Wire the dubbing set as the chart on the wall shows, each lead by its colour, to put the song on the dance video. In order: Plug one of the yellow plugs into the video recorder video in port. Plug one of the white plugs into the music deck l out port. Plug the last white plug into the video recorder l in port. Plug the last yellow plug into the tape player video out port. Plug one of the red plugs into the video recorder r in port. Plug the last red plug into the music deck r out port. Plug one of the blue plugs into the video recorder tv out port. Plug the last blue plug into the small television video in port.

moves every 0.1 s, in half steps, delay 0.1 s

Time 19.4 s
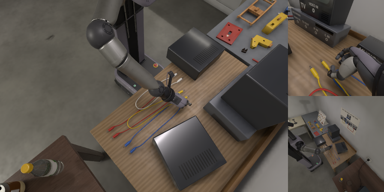C567 R547689325535586537574498433013t514521591i515558592m505536563r491533556e464602345

R517532521
R510524512
R505516507
R501510504
hold
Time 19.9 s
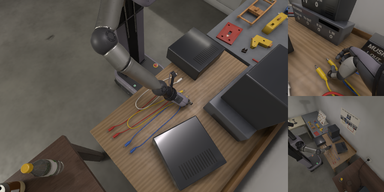C567 R550694328536586537574498433013t514521591i515558592m505536563r491533556e465607345

hold
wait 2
R502502502
R502504502
R502506502
R500508502
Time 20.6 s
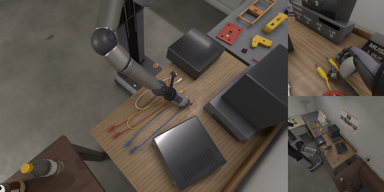C567 R550695328536586537574498433013t514521591i515558592m505536563r491533556e465608345

R500508502
R500508502
R500508500
R502508500
R502508502
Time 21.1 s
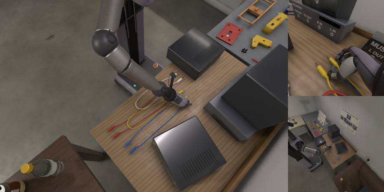C567 R550697328536586537574498433014t514521590i515558592m505536563r491533556e465610346

R500498502
R502498502
hold
hold
hold
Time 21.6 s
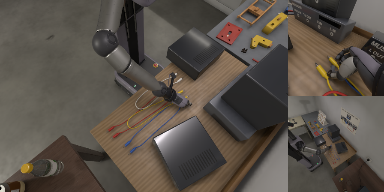C567 R550697328536586537574498433014t514521590i515558592m505536563r491533556e465610346

Rt500499500
hold
Rt500502500i500497500
Rt500505500i500495500
hold
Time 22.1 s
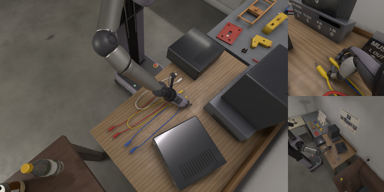C567 R550697328536586537574498433013t514521590i515557592m505536563r491533556e465610346

Ri500495500
Rt500502500i500495500
Ri500495500
Rt500502500i500495500
Rt500499500i500499499
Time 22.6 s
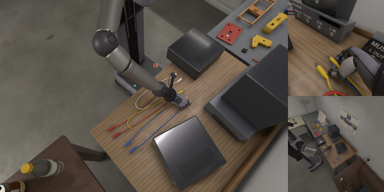C567 R550697328536586537574498433005t514526590i515550592m505536563r491533556e465610346

Rt501502499i501497498m500500499r500501499
Rt501505497i501495496m500500497r500500497
Rt501506497i501494497
Rm500500497r500500498
Rt500506498i501494498m500500497r500500498
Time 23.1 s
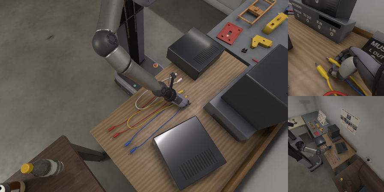C567 R550697328536586537574498433002t515527589i516547590m505536560r491534553e465610346

Rr500500498
Rt501506498m500500497r500500498
Rt501507498i501494497r500500498
hold
Ri501493497m500500498r500501498
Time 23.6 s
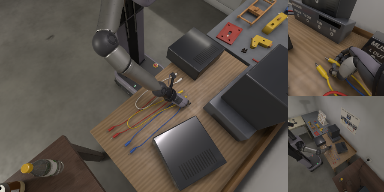C567 R550697328536586537574498433001t514528589i515547591m505536556r491534550e465610346

R502488502
R501464504
R503438505503504496500m500501498r500501498
R505418505510514491500
R507410507518524487500
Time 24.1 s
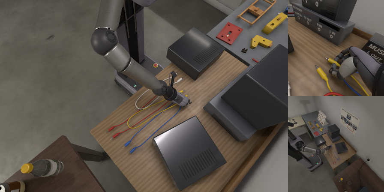C567 R550691328537585537573498432002t514528590i515547592m505537554r491535548e463604346

R511412508523532482500
R521416506526538480500
R534422502523542484500
R545428495518542487500
R550440494516538490500
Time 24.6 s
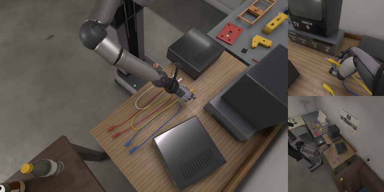C567 R555674329555574538555502416002t514528590i515547592m505537553r491535547e456602347

R544454493511532492500
R529470497
hold
R506492501
hold
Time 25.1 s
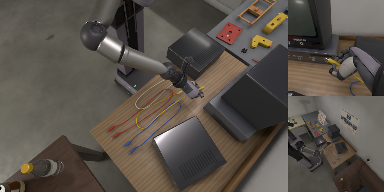C567 R561666327565569533540506409002t514528590i515547592m505537553r491535547e457603347

hold
hold
B501506500
B503519499
B505534498
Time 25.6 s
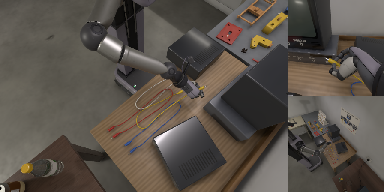C567 R562666328565569533540506409002t514528590i515547592m505537553r491535547e460603349

B507546498
B508554498
B508557498
B508555498
B508549498
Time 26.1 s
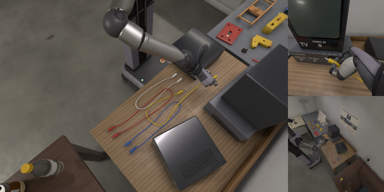C567 R583666345565569532539506408002t514528590i515547592m505537553r491535547e481603367

B506538498
B504524499
hold
hold
B500500500
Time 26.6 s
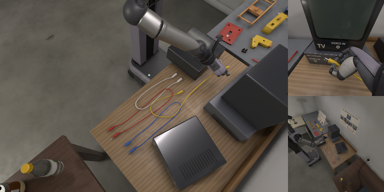C567 R594666353565569532539505408002t514528590i515547592m505537553r491535547e490603374

hold
hold
hold
hold
hold
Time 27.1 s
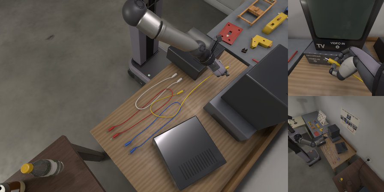C567 R594666353565569532539505408002t514528590i515547592m505537553r491535547e490603374

hold
Rt502507498r500501500
R505498507502508500500
R514500514504522499500
R523500522507536497500
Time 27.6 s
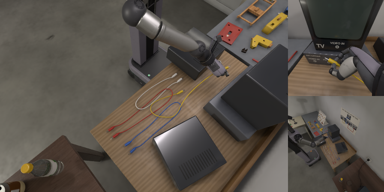C567 R594666353566569531537506407002t514528590i515547592m505537553r491536547e490604374

R528498525507546497500
R532496528507550495500
R532496528509550495500
R534498530509550495500
R532500530509552495500
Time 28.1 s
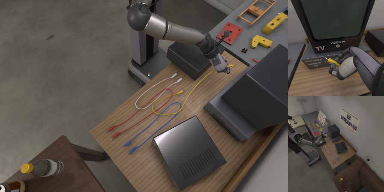C567 R600666357574566513507511401002t515528591i515547592m505537553r491536547e498608373

R534502530509552497500
R532506530510550500500
R532514528512550504500
R532522530513548506500e586522510
R532528528515548509500e590528517
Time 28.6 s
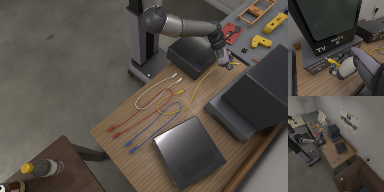C567 R606668362575566491473518406002t515528591i515547592m505537553r491536547e514611373

R532532528516548511500
R532534528516548511500
R530536527518548511500
R528534527516546511500
R527528523514540510500
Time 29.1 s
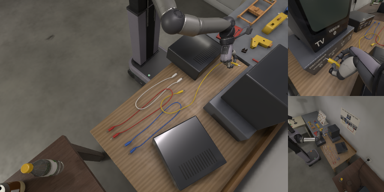C567 R612675366565572476442526422002t515528591i515547592m505537553r491536547e531617378

R521522520511532508500
R516516515509526506500
R510512512505518505500
R505506507504510503500
R503502505
